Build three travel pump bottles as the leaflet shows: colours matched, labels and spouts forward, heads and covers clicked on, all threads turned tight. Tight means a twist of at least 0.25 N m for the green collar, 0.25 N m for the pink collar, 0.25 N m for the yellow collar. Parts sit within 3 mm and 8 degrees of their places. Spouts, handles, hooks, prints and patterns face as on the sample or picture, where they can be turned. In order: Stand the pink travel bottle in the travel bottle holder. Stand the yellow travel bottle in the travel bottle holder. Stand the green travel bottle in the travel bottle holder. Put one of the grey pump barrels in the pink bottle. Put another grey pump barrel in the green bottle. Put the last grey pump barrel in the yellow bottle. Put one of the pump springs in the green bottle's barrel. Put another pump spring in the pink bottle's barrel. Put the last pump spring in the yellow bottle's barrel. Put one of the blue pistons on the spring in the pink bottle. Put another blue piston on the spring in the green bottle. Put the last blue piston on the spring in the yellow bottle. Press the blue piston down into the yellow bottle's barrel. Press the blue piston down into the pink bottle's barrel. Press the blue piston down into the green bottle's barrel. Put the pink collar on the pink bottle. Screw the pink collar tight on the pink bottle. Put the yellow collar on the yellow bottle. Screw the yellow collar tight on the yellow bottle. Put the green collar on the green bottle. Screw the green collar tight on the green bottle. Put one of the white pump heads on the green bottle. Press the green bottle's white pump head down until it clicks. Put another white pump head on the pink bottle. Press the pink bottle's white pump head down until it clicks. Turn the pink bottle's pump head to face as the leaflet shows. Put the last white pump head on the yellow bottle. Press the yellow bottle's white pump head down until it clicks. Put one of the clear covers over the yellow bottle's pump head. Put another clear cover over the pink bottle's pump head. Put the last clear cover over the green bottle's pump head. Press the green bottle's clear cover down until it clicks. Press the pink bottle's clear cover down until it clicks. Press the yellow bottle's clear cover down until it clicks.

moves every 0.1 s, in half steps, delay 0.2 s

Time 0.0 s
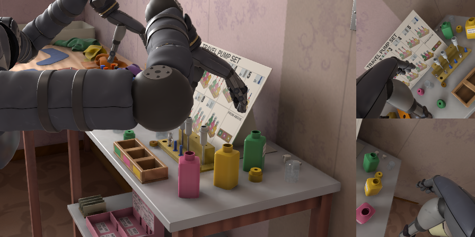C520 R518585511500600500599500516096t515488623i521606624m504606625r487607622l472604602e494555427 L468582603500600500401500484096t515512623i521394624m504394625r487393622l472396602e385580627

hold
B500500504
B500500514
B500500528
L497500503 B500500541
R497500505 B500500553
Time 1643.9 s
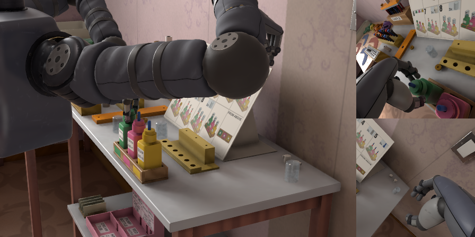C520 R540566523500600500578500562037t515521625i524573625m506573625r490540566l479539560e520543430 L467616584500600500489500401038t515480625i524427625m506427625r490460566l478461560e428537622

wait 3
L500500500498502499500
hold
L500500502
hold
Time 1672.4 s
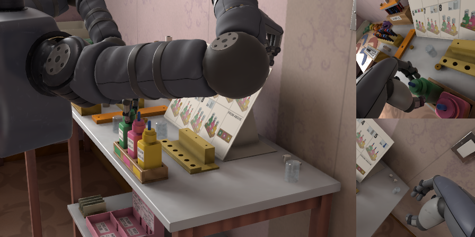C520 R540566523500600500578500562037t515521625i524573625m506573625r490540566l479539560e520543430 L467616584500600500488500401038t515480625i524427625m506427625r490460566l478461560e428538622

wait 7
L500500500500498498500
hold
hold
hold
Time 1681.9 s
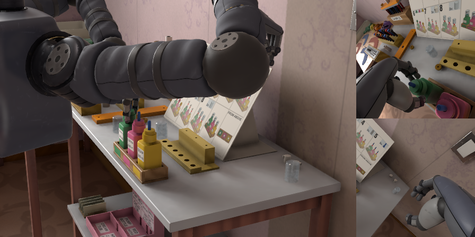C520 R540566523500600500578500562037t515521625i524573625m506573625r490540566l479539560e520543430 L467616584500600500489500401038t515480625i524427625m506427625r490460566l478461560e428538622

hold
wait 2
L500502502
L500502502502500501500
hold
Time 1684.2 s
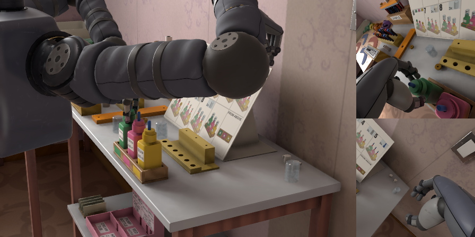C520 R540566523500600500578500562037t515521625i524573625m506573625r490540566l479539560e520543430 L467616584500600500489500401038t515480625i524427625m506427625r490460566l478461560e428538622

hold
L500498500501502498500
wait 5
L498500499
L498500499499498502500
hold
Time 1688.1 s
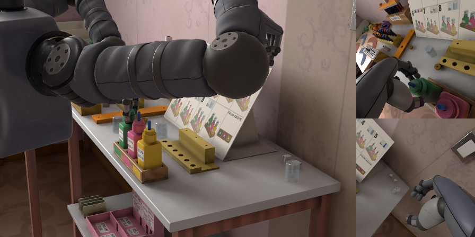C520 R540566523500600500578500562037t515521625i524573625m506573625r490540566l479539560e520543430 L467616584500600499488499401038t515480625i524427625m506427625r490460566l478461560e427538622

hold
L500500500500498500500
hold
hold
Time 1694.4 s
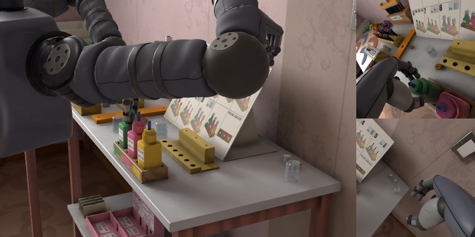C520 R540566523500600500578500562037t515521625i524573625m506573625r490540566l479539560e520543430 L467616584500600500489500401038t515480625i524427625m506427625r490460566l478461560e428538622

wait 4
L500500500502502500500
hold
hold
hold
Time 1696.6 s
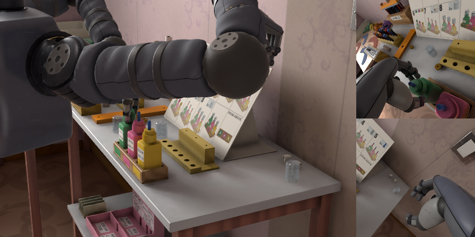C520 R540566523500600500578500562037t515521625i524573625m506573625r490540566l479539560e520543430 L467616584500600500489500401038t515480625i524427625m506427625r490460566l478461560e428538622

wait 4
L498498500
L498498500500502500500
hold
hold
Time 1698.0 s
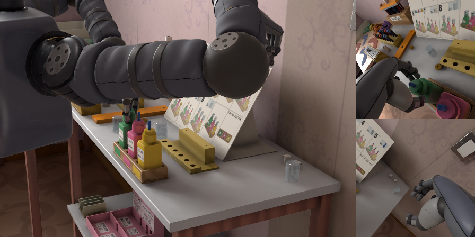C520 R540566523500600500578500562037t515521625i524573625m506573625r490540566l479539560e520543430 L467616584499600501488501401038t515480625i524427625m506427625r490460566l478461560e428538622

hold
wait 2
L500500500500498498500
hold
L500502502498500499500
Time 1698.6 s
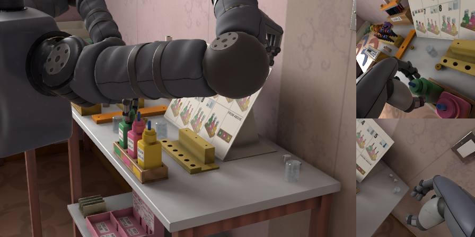C520 R540566523500600500578500562037t515521625i524573625m506573625r490540566l479539560e520543430 L467616584499600501488501401038t515480625i524427625m506427625r490460566l478461560e428538622

Le496494501
L498500500
hold
hold
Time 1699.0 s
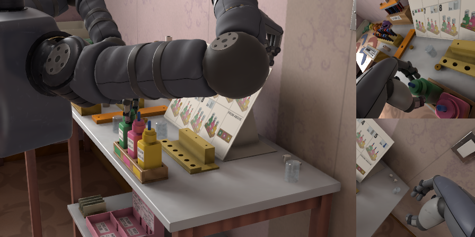C520 R540566523500600500578500562037t515521625i524573625m506573625r490540566l479539560e521543430 L467616584500600500489500401038t515480625i524427625m506427625r490460566l478461560e427537622

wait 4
L502498500
hold
hold
hold
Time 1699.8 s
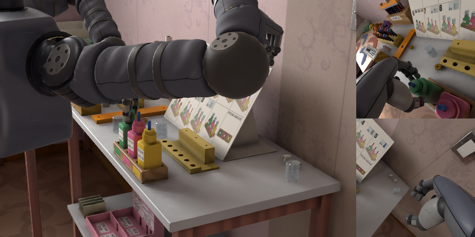C520 R540566523500600500578500562037t515521625i524573625m506573625r490540566l479539560e520543430 L467616584500600500489500401038t515480625i524427625m506427625r490460566l478461560e427537622

hold
hold
L498500499502500501500
hold
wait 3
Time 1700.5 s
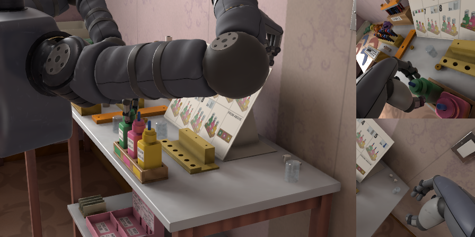C520 R540566523500600500578500562037t515521625i524573625m506573625r490540566l479539560e520543430 L467616584500600501488501401038t515480625i524427625m506427625r490460566l478461560e428537622

hold
hold
L499502502
L499502502498500500500
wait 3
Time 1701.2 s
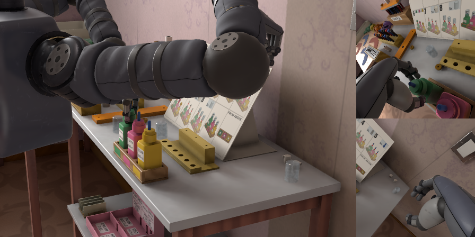C520 R540566523500600500578500562037t515521625i524573625m506573625r490540566l479539560e520543430 L467616584500600500489500401038t515480625i524427625m506427625r490460566l478461560e428537622

hold
L502498500500500498500
hold
hold
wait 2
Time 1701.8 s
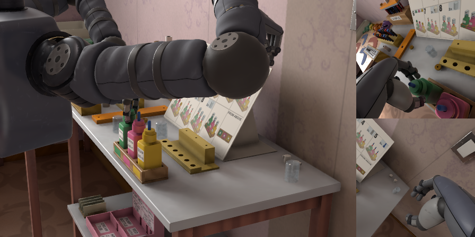C520 R540566523500600500578500562037t515521625i524573625m506573625r490540566l479539560e520543430 L467616584500600500489500401038t515480625i524427625m506427625r490460566l478461560e427537622

hold
L500500498
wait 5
L498500500502500501500
hold
hold
hold
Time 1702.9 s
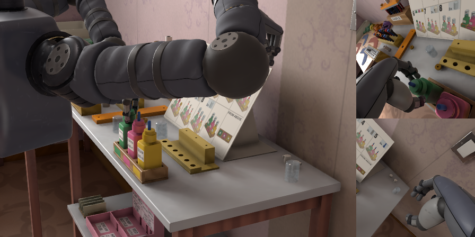C520 R540566523500600500578500562037t515521625i524573625m506573625r490540566l479539560e520543430 L467616584500600501489501401038t515480625i524427625m506427625r490460566l478461560e428537622

hold
hold
L500500502
L500500502498500500500
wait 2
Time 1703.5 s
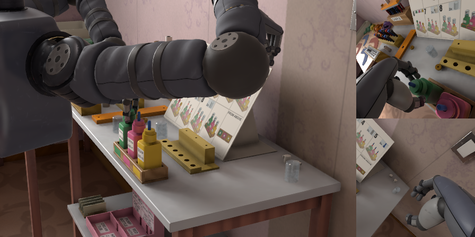C520 R540566523500600500578500562037t515521625i524573625m506573625r490540566l479539560e520543430 L467616584500600501489501401038t515480625i524427625m506427625r490460566l478461560e428537622

hold
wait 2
L500500498500500498500
hold
hold
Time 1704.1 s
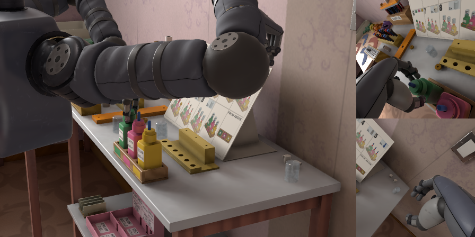C520 R540566523500600500578500562037t515521625i524573625m506573625r490540566l479539560e520543430 L467616584500600500489500401038t515480625i524427625m506427625r490460566l478461560e428537622

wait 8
L500500502500502502500
hold
hold
L498498500502500500500
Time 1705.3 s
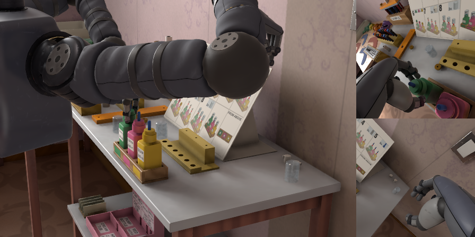C520 R540566523500600500578500562037t515521625i524573625m506573625r490540566l479539560e520543430 L467616584500600500488500401038t515480625i524427625m506427625r490460566l478461560e428537622

hold
hold
L500500500
hold
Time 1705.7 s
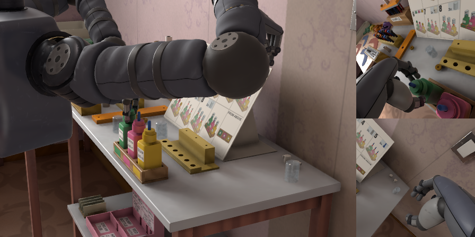C520 R540566523500600500578500562037t515521625i524573625m506573625r490540566l479539560e520543430 L467616584500600501488501401038t515480625i524427625m506427625r490460566l478461560e428537622

L500502498498498500500
hold
hold
L500500500
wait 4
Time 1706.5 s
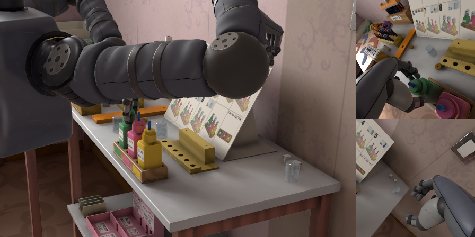C520 R540566523500600500578500562037t515521625i524573625m506573625r490540566l479539560e520543430 L467616584499600500489500401038t515480625i524427625m506427625r490460566l478461560e428537622

L500498500500500498500
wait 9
L500502500502500500500
hold
L498500500500502502500
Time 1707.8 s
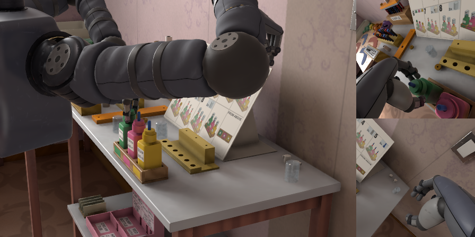C520 R540566523500600500578500562037t515521625i524573625m506573625r490540566l479539560e520543430 L467616584500600500489500401038t515480625i524427625m506427625r490460566l478461560e427537622

hold
L500500500500500500500
hold
L500500500
hold
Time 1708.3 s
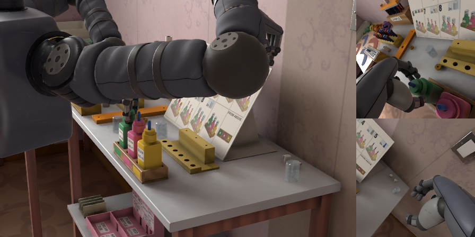C520 R540566523500600500578500562037t515521625i524573625m506573625r490540566l479539560e520543430 L467616584500600501488500401038t515480625i524427625m506427625r490460566l478461560e428537622

hold
hold
hold
L500498500
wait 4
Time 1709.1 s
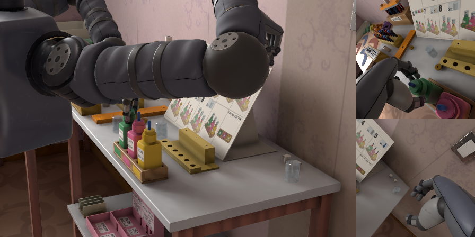C520 R540566523500600500578500562037t515521625i524573625m506573625r490540566l479539560e520543430 L467616584500600500488500401038t515480625i524427625m506427625r490460566l478461560e428537622

hold
hold
L500500500498498499500
hold
L500500500500500500500
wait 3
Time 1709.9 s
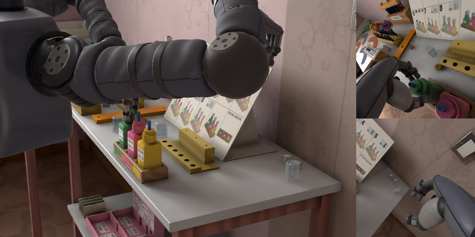C520 R540566523500600500578500562037t515521625i524573625m506573625r490540566l479539560e520543430 L467616584500600500489500401038t515480625i524427625m506427625r490460566l478461560e428537622

L498500500
hold
hold
L500500498
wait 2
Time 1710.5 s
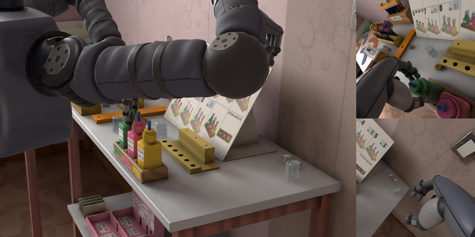C520 R540566523500600500578500562037t515521625i524573625m506573625r490540566l479539560e520543430 L467616584500600500489500401038t515480625i524427625m506427625r490460566l478461560e428537622

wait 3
L500500502
hold
L500500502500500502500
hold
hold
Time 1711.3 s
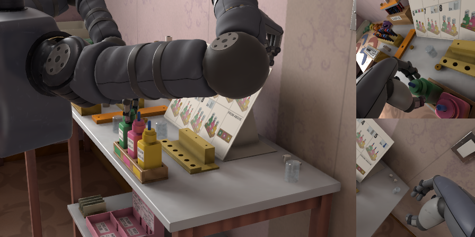C520 R540566523500600500578500562037t515521625i524573625m506573625r490540566l479539560e520543430 L467616584500600500489500401038t515480625i524427625m506427625r490460566l478461560e428538622

hold
hold
L498500499500502498500
hold
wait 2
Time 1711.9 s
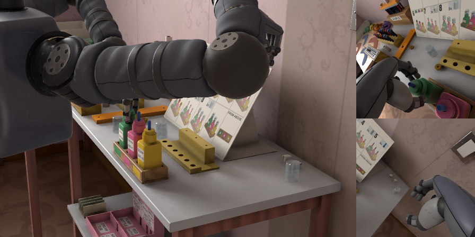C520 R540566523500600500578500562037t515521625i524573625m506573625r490540566l479539560e520543430 L467616584500600500488500401038t515480625i524427625m506427625r490460566l478461560e428537622

hold
hold
L500500500500498500500
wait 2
L500498500
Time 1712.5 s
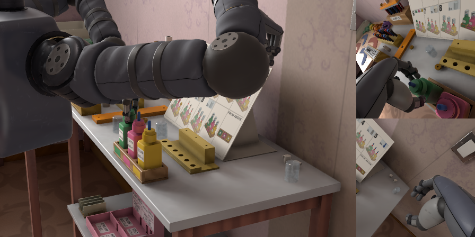C520 R540566523500600500578500562037t515521625i524573625m506573625r490540566l479539560e520543430 L467616584500600500489500401038t515480625i524427625m506427625r490460566l478461560e428538622

hold
hold
L502500500
hold
L500500500
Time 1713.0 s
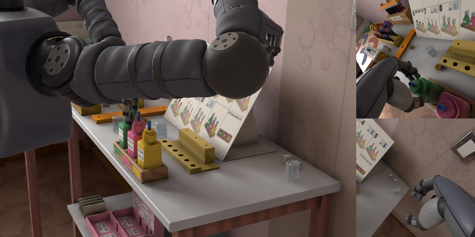C520 R540566523500600500578500562037t515521625i524573625m506573625r490540566l479539560e520543430 L467616584500600500489500401038t515480625i524427625m506427625r490460566l478461560e428537622

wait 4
L498500500
hold
L498500500500500502500
hold
hold
hold
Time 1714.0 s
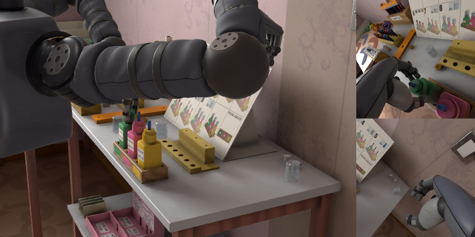C520 R540566523500600500578500562037t515521625i524573625m506573625r490540566l479539560e520543430 L467616584500600500489500401038t515480625i524427625m506427625r490460566l478461560e428537622

hold
L500500500500500498500
L500502500
hold
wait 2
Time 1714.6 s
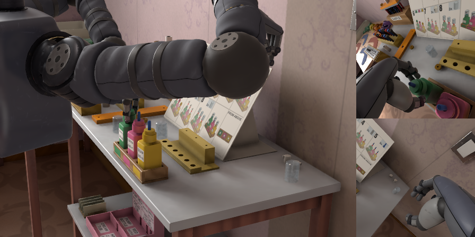C520 R540566523500600500578500562037t515521625i524573625m506573625r490540566l479539560e520543430 L467616584500600500489500401038t515480625i524427625m506427625r490460566l478461560e428538622

hold
hold
L500498500
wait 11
L500500500500502500500
hold
hold
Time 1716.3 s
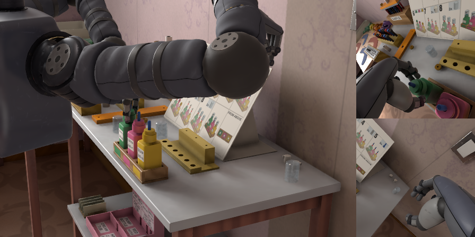C520 R540566523500600500578500562037t515521625i524573625m506573625r490540566l479539560e520543430 L467616584500600500489500401038t515480625i524427625m506427625r490460566l478461560e428538622

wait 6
L500500500500498502500
hold
hold
hold
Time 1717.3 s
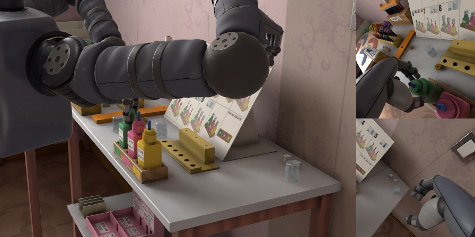C520 R540566523500600500578500562037t515521625i524573625m506573625r490540566l479539560e520543430 L467616584500600500488500401038t515480625i524427625m506427625r490460566l478461560e428538622

hold
hold
hold
L498500500500500498500
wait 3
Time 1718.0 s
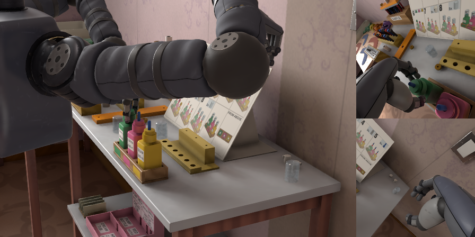C520 R541566523500600500578500562037t515521625i524573625m506573625r490540566l479539560e520543430 L467616584500600500489500401038t515480625i524427625m506427625r490460566l478461560e428538622

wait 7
L501498498
hold
L500500500502500500500
hold
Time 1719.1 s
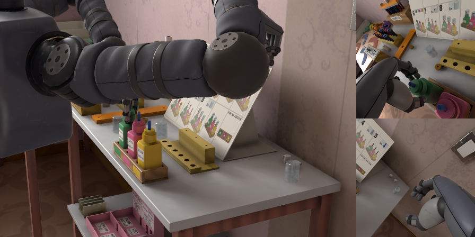C520 R540566523500600500578500562037t515521625i524573625m506573625r490540566l479539560e520543430 L467616584500600500489500401038t515480625i524427625m506427625r490460566l478461560e428538622

hold
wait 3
L500500500498500500500
hold
L498500500
